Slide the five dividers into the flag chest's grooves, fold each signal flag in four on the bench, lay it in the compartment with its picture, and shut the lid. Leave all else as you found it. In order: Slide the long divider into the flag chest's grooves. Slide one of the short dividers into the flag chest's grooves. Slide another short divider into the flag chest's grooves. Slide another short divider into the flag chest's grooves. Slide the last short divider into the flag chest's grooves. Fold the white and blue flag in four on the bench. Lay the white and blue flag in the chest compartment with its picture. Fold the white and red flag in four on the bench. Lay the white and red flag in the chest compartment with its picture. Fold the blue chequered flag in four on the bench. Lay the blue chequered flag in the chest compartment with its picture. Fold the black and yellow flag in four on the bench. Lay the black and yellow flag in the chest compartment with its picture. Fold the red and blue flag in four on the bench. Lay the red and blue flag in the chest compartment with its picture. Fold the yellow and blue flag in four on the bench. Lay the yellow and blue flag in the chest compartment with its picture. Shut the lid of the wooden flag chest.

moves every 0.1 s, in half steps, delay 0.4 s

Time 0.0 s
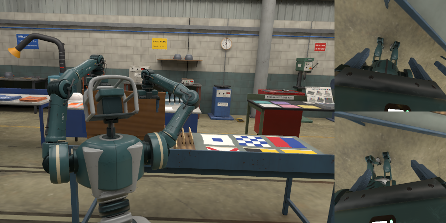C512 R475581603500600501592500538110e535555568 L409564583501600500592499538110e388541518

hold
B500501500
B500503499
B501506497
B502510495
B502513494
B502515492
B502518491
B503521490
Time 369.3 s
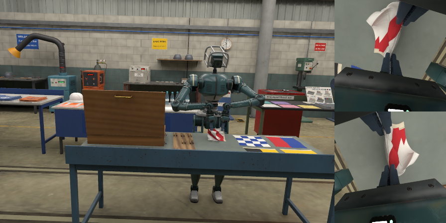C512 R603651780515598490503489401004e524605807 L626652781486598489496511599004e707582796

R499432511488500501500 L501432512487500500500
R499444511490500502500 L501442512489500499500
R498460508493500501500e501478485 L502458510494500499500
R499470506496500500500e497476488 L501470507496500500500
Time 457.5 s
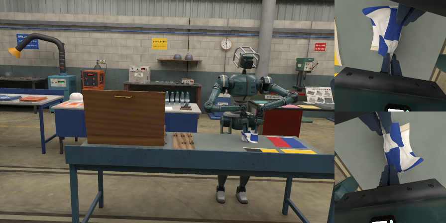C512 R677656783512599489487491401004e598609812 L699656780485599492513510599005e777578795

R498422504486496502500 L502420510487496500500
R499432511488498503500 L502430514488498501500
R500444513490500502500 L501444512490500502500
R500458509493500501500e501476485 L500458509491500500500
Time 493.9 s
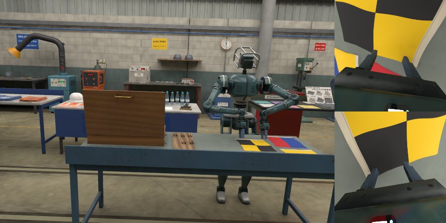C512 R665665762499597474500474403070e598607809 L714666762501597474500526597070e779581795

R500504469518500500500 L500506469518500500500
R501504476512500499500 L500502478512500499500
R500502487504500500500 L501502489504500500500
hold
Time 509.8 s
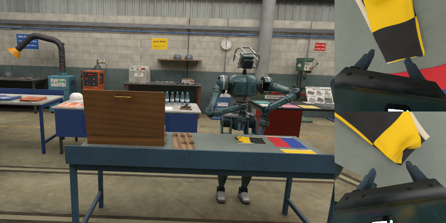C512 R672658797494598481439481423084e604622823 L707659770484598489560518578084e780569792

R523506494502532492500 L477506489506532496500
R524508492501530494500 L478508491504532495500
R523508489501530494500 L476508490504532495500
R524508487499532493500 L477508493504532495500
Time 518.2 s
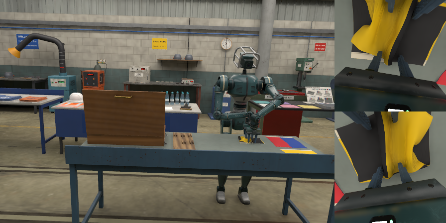C512 R689673788500599486400500504042e625632834 L687674763501599513600500495044e743582787

hold
R498506499500500500500
hold
R500508500
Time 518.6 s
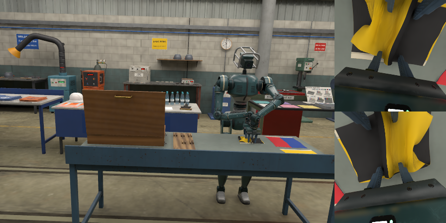C512 R689674788499599486400500505042e625632834 L687674763501599513600500495044e743582787

hold
R500506500500500500503
L501510503
hold
R498508499500500500497 L501508503
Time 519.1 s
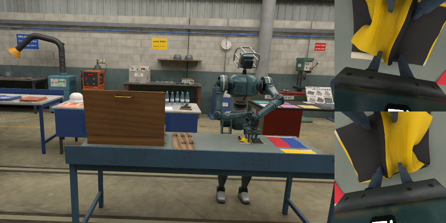C512 R689673788499599486400500505042e625632834 L687674763501599513600500495044e743582787

hold
hold
hold
R497506501
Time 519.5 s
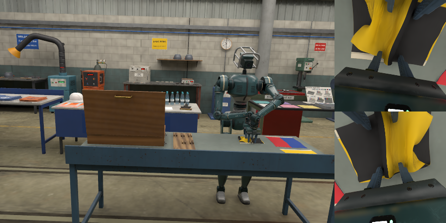C512 R689673788499599486400500505044e626632834 L687674763501599513600500495044e743582787

hold
R498508499501500498503
hold
R497508501502500501500
R497508501502500501497
hold
R497508501500500500500
hold
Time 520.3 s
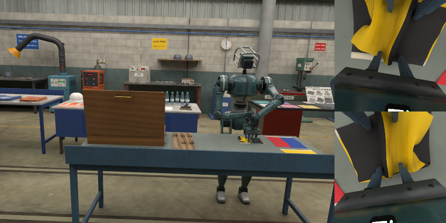C512 R689673788500599486400501505045e625632834 L687674763501599513600500495044e743582787

hold
hold
R500508500500500500494 L501508503500500500494
hold
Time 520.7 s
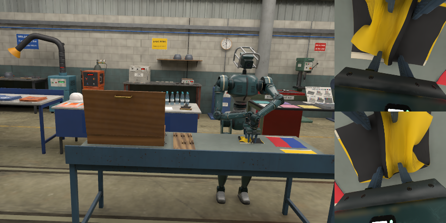C512 R689673788499599486400500505042e625632834 L687674763501599514600500495044e743582787

R500506500500500500494
L502508501502500501494
R498508499501500498494
L502508501501500498494
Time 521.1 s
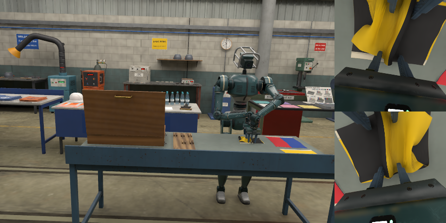C512 R689673788499599486400500505036e625632834 L687674763501599513600500495038e744582787

R499506502502500501497 L502508501501500498500
L501508503502500501497
R500508500
L501508503500500500497
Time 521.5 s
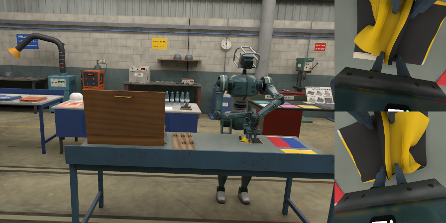C512 R689673788500599486400500505025e625632834 L687674763500599513600500495029e744582787

hold
hold
R500506500500500500503
hold
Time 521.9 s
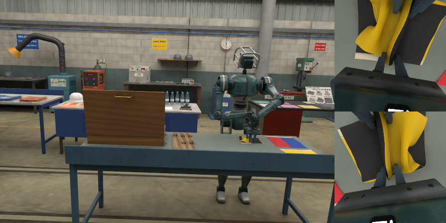C512 R689673788499599486400500505022e625632834 L687674763500599514600500495022e744582787

hold
R497506501501500498497
hold
R500506500
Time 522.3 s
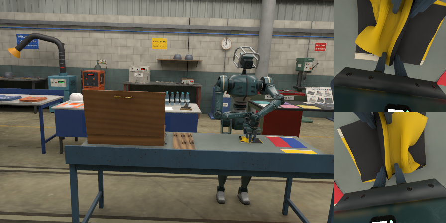C512 R689673788499599486400500505025e625632834 L687674763501599513600500495022e744582787

hold
L501508503503500499503
hold
R500506500500500500503
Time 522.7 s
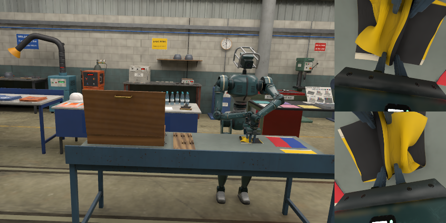C512 R688673788500599486400500505022e625632834 L687674763501599513600500495022e744582787

R500506500500500500494 L501508503500502500494
hold
L502508501500500500494
R500508500500502500494
L502508501503500499494
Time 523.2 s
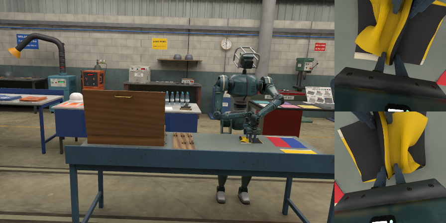C512 R688673788500599486400500504024e625632834 L687674763501599514600500495025e744583787

R500506500502500501497
L499506502500500500500
R499506502501500498497
R499506502 L502508501500500500495
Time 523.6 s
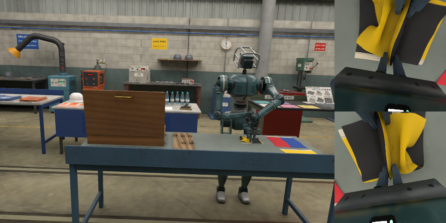C512 R688673788499599486400500505012e625632834 L687674763501599513600500495014e744583787

hold
hold
R499508502502500501497
R499508502502500501504
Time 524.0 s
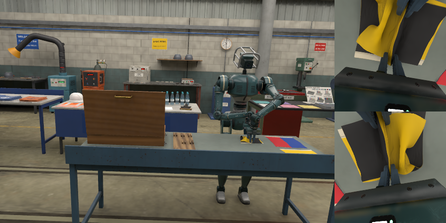C512 R689673788499599486400500505006e625632834 L687674763501599513600500495014e744582787

hold
hold
hold
hold
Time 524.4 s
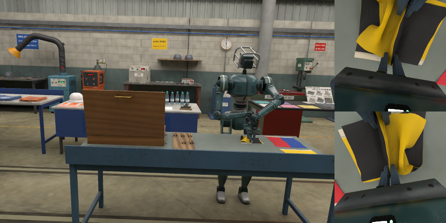C512 R689673788500599486400501505005e625632834 L687674763501599513600500495013e744582787

R499496502500500500507 L502496501502500501507
R499484502 L501484503
R498468499 L500468500
R501454498 L500452500
R499440497 L503438499501498498500
R497430496501494503500 L503430499501494498500e518454491
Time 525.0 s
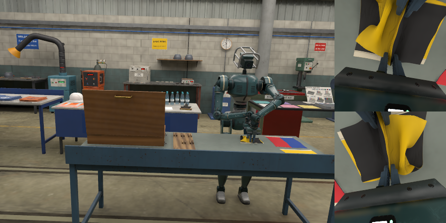C512 R688673788500599486400500505006e625632834 L687673763500599514600500495014e744582787

R492428494501484503500 L508428497502484501500e522452491
R488432492499476502500 L512432495502476501500
R486454491501470503500 L514452494501472503500
R488476492500470504500e479482465 L512474493500470504500
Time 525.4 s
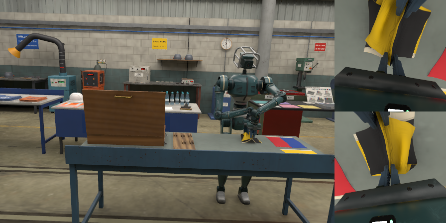C512 R688660788500599486400500503006e627631830 L688660763501599514600500497014e749574785

R489488490500470504500e468476460 L512488493500468504500
R488494488500470504500e466472461 L512494495500470504500
R488496488499468506500e466468461 L513496495499470506500
R488498488499470506500e467466464 L513498495496470507500
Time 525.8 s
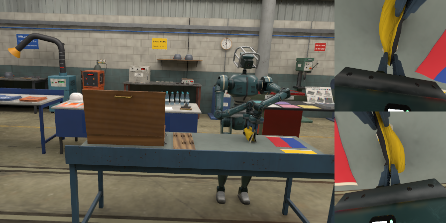C512 R686649786500599486401498485006e626628825 L690649762497599514599501514014e754568785

R489500486497470505500e467464464 L513498495497470505500
R489500486497470505500e468462465 L513500495497470505500
R489500486497470505500e469462467 L512500497497470505500
R490500484497468505500e472460471 L512500499497470505500
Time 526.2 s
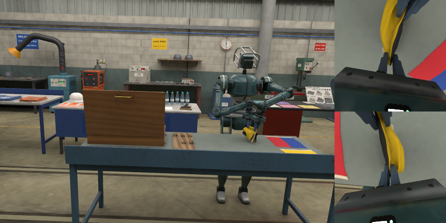C512 R683648783499599485408493461006e617620814 L693648761489599511592506539014e762567786

R492500485497468505500e477470478 L512500499497470505500
R492498485496470505500 L511500501496470505500
R491500482496470505500 L511500501496470505500
R493500483496470503500 L511498501496470505500
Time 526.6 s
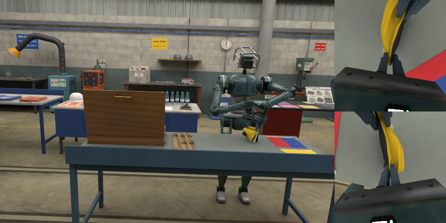C512 R681648780499598482420488441006e611612807 L696648760483598505580511559014e768566787

R493500483496470503500 L509500500496470505500
R494498481494470504500 L508500502496470505500e515492505
R494500479494470504500 L507500504496470505500e515488505
R494500479494470504500 L508498502494470504500e515492505
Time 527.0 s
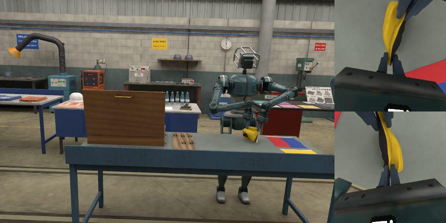C512 R680647776500598479434484426006e608609805 L698648760480598499566515574014e772565789

R494500479494470504500 L508498502495470502500
R496500480495470502500 L507500504495470502500
R496498480495470502500e483478498 L505500504495470502500
R496500480495470502500e484480501 L505500504495470502500
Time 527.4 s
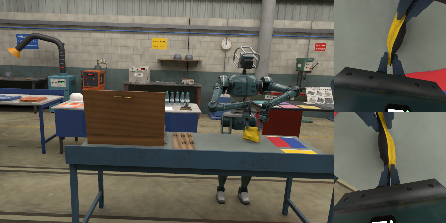C512 R678647772502597476453480414005e605605803 L700647761478597490547520586014e776564790

R497500479493470501500e488492505 L503500504493470501500
R499500479493470501500e489498504 L505502504495470502500
R500500482496474500500 L503500504495474502500
R501500485496478500500 L501498503496478500500
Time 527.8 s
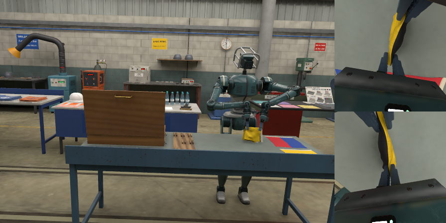C512 R677647768506596472474475407005e602602802 L701647761480596480526524593013e778563791

R499500488496484500500 L499498502496484500500
R499500493498490499500 L501500503497490501500
R500500496500494500500
L501500498500498500497
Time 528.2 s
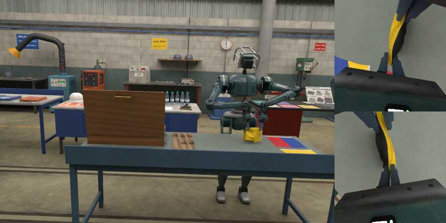C512 R677647764512595470494471405005e600601803 L702647762484595472506529596013e778564791

hold
hold
L500500500500500500497
hold
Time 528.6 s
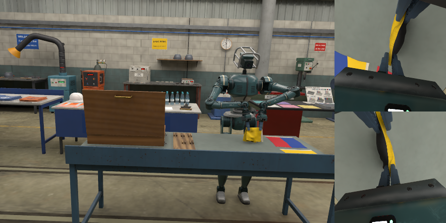C512 R677647762514594470501469405005e598600803 L702647762486594470499530595010e777565791

hold
hold
hold
L500500500500500500507
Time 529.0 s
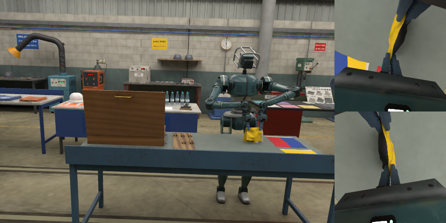C512 R677647762514594470501469405005e598600803 L702647762486594470499530595004e777565791

hold
hold
hold
R501500498496500500500 L500502500496500500500
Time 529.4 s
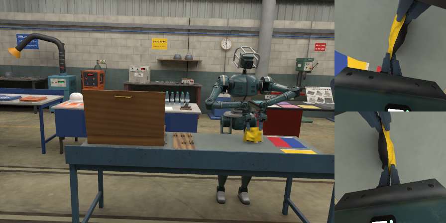C512 R677647762514594470501469405005e598600803 L702647762486594470499530595004e777565791

R499500497491500500500 L499502497491500500500
R498500495485500499500 L500500496487500500500
R500500491480500499500 L499500493482500500500
R501502489475500501500 L501502489476500499500
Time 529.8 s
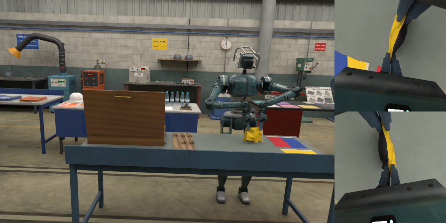C512 R677647762514594470501469405005e598600803 L702647762486594469499531595004e777565791

R500502487470500501500 L502502487471500499500
R500500487470500499500 L499502488469500500500
R499502488470500499500 L499502488468500502500
R498502490470500501500 L498504490470500501500
